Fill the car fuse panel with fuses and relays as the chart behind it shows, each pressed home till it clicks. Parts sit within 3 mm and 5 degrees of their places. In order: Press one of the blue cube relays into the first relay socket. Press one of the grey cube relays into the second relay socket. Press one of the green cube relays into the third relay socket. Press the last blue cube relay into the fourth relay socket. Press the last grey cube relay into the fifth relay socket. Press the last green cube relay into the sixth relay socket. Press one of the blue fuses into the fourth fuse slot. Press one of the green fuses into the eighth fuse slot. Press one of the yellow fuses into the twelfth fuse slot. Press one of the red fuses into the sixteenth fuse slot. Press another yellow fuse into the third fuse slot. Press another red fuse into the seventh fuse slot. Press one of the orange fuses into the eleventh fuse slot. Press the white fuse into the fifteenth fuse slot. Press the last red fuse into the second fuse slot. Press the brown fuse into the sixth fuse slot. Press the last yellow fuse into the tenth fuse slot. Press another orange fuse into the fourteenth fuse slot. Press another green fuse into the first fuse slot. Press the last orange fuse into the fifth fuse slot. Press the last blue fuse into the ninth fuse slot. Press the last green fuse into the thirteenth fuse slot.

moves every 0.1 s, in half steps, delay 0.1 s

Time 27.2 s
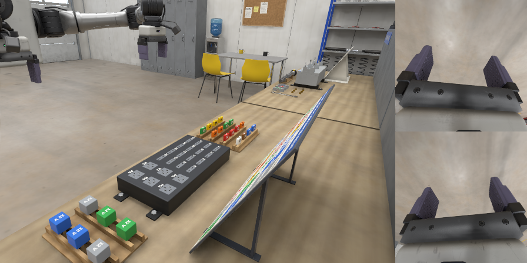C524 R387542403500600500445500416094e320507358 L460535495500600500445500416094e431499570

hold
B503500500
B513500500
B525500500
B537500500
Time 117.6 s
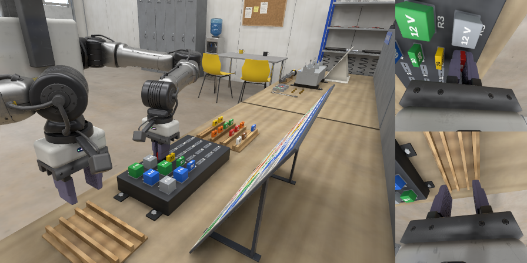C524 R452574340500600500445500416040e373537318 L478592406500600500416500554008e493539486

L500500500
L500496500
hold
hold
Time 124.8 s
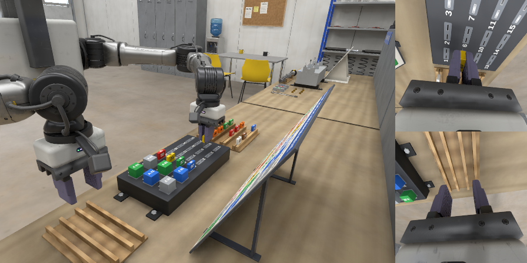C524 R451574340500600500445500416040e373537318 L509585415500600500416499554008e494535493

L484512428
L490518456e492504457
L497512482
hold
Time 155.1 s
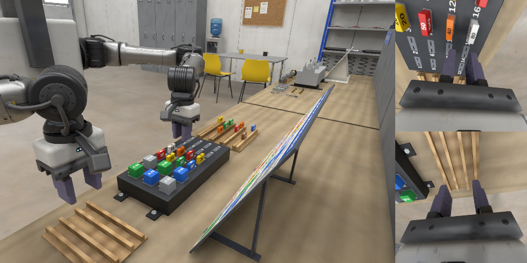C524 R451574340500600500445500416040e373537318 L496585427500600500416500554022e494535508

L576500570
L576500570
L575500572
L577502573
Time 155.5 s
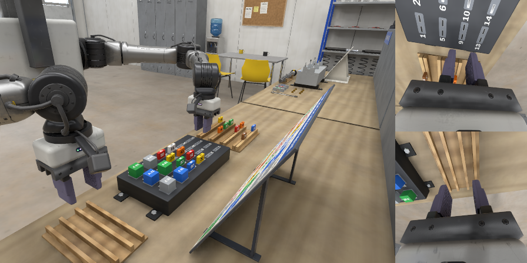C524 R451574340500600500445500416040e373537318 L513585442500600500416500554022e493535521

L577500573e491496540
L576500570e491492537
L576500570e491492532
L576502570
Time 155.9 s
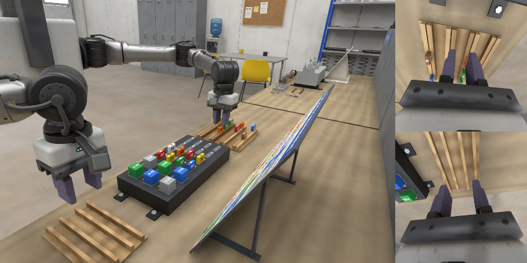C524 R451574340500600500445500416040e373538318 L529585458500600500416500555022e490534530

L571506567
L564516560
L545526541
L525528523
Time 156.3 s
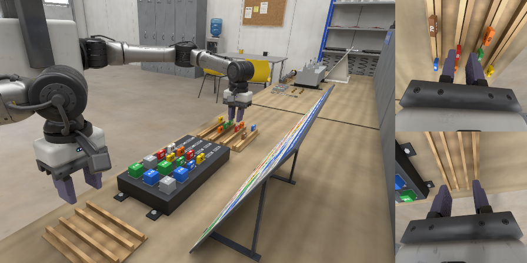C524 R451574340500600500445500416040e373538318 L543588471500600500416500554022e490536532

L509518508
hold
L500502500
hold
L500502500
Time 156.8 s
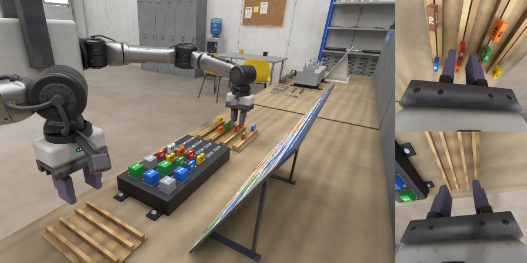C524 R451574340500600500445500416040e373538318 L544591472500600500416500554022e490537532

L500512500
L500524500
L498534499
L498536499
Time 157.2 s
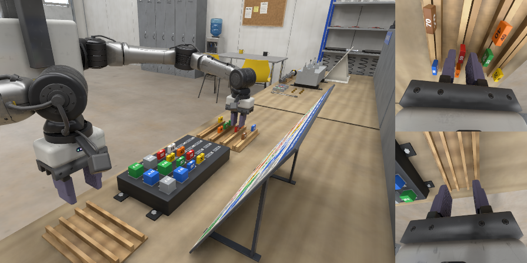C524 R451574340500600500445500416040e373538318 L544595472500600500416500554022e490538532

L500526500
hold
hold
hold
L498500499500500500478
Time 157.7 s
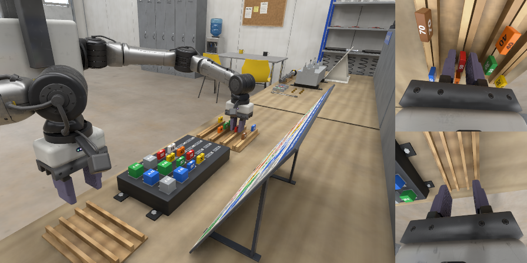C524 R451574340500600500445500416040e373538318 L544598472500600500416500554022e490540532

hold
L500500500
hold
hold
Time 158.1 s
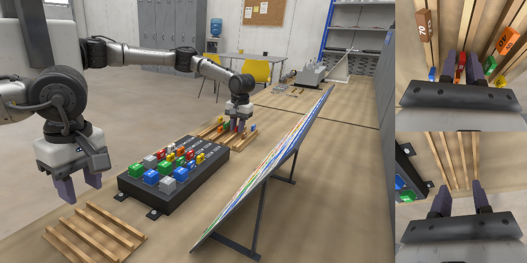C524 R451574340500600500445500416040e373538318 L544598472500600500416500554013e490540532

hold
hold
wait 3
L498478499
L495456492
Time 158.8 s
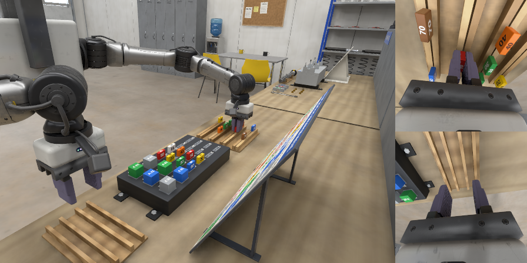C524 R451574340500600500445500416040e373538318 L544598472500600500416500554008e490539532

L485446467e506472487
L469450440
L459464419
L454480412
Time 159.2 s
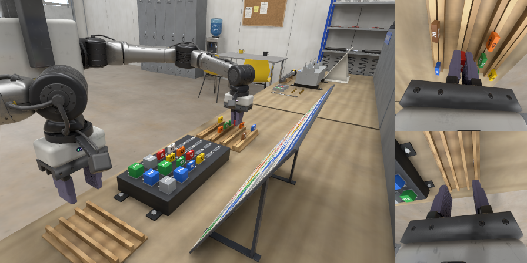C524 R451574340500600500445500416040e373537318 L539587463500600500416500554008e491535527

L452490408
L452496408
Re500502500 L452500408e509496437
L452500408e507494436
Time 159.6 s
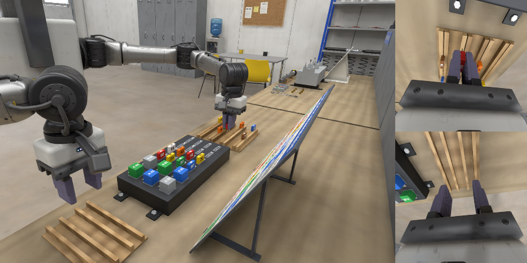C524 R451574340500600500445500416040e373538318 L529585443500600500416500554008e494535514

Re500498500 L454498409e505500432
L452500411e502504430
L454502412e499502426
L458508421e497506430
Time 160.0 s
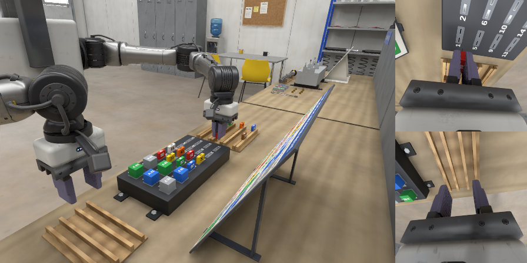C524 R451574340500600500445500416040e373537318 L519585423500600500416500554008e495535499

L468512442e495508452
L482516465e496508469
L492514486e499502487
Le500500496
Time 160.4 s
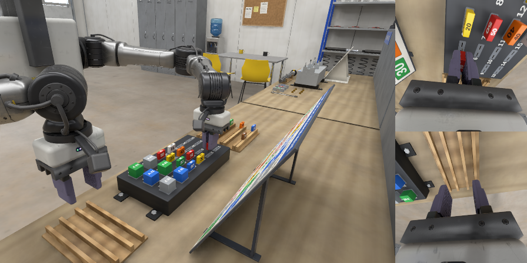C524 R451574340500600500445500416040e373537318 L513588412500600500416500554008e494536491

hold
hold
hold
hold
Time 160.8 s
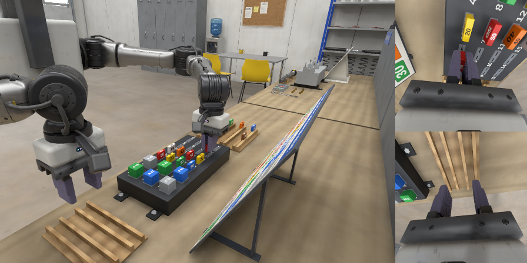C524 R451574340500600500445500416040e373538318 L513588412500600500416500554008e494536491

L499502502
L500504500
L500510500
L500514500
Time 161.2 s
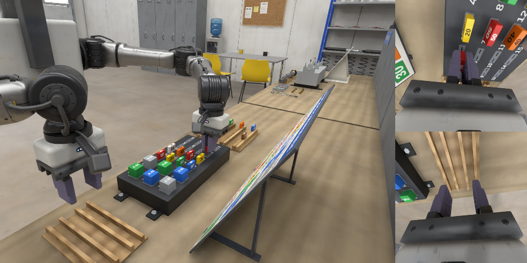C524 R451574340500600500445500416040e373538318 L513589412500600500416500554008e494537491

hold
hold
hold
L499514502
L499524502
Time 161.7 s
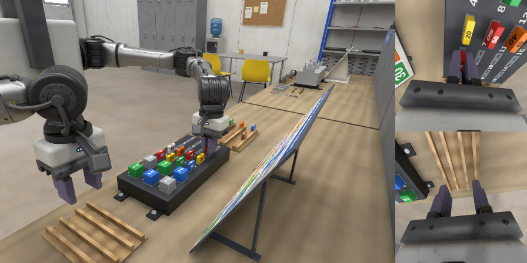C524 R451574340500600500445500416040e373538318 L513591411500600500416500554008e494537491

L499528502
L499530502
L499530502
hold
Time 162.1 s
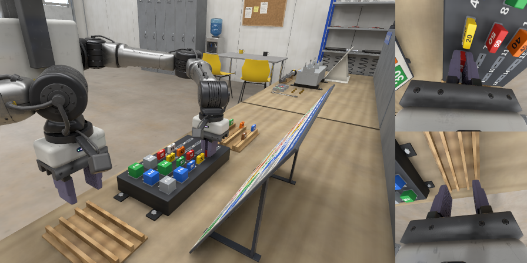C524 R452574340500600500445500416040e373538318 L513592411500600500416500554008e494538491

hold
L499512502
L499504502
L499500502
L499498502
L499496502
hold
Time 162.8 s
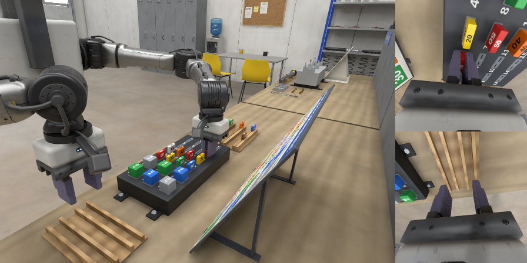C524 R451574340500600500445500416040e373538318 L513592411500600500416500554008e494539491

hold
L499496502500500500514
hold
hold
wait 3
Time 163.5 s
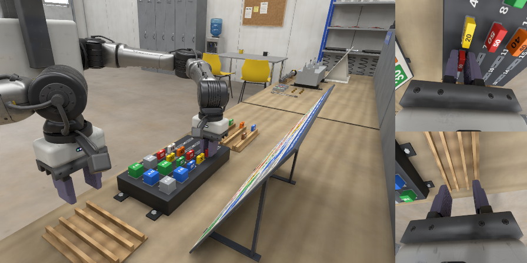C524 R451574340500600500445500416040e373538318 L513592412500600500416500554022e494538491

hold
hold
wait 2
L504482505
L511466512
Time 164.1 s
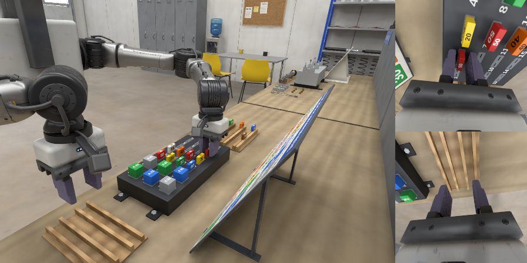C524 R451574340500600500445500416040e373538318 L513592412500600500416500554022e494538491

L531468536
L550484560
L560494574e502494556
L562498577e502492553
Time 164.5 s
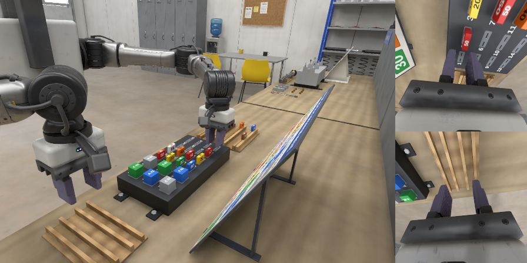C524 R451574340500600500445500416040e373537318 L521586421500600500416500554022e495536500

L563500576e501496548
L563502576e499500547
L562500577e498498541
L562500577
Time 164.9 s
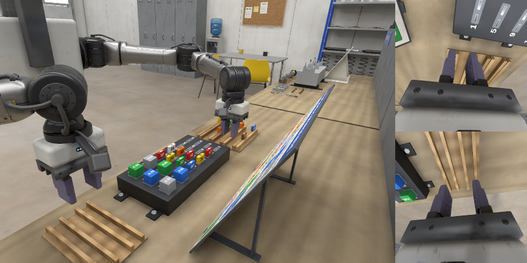C524 R451575340500600500445500416040e373538318 L534586438500600500416500555022e494535510

L559502571
L552514564
L538516545
L522522526
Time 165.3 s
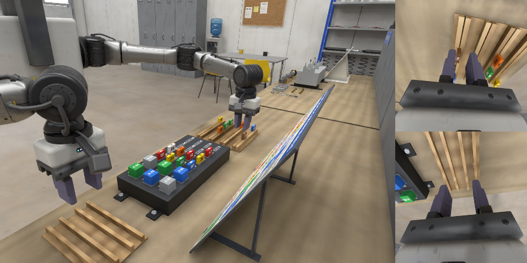C524 R451574340500600500445500416040e373537318 L546587453500600500416500554022e494536515

L510514511
hold
L500500500
hold
